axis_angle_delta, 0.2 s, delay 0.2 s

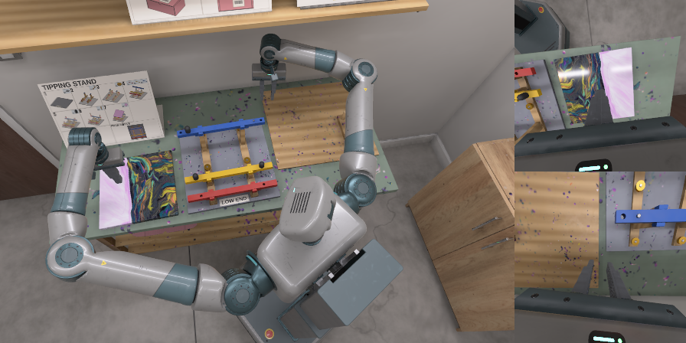R 623 -338 173, 0 0 -100, 60 80 0, 32. L 659 335 184, 0 0 -100, 46 89 0, 0. Base. Camera -43 283 1228, 35 -30 -89, -63 -77 1

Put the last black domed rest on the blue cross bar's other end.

right position: -2.1 -11.6 -2.4; rotation: -0.12 0.03 -0.99 3.4
left position: 0.0 0.0 0.0; gripper: 0.0
